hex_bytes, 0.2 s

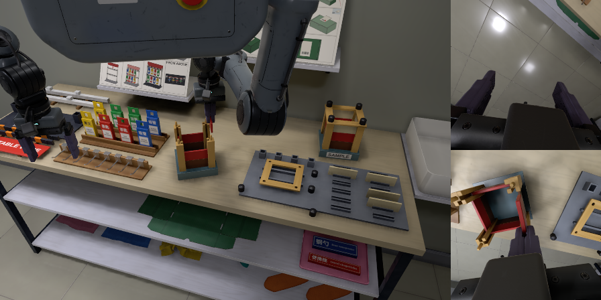R -55 562 905, 0 100 0, 99 0 16, 5. L -447 505 645, 0 100 0, 99 0 12, 94. Base. Camera 1555, -1 61 79, 100 1 0

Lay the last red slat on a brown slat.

8467A881E7FD7F478DFFF800800800800800800000800800800
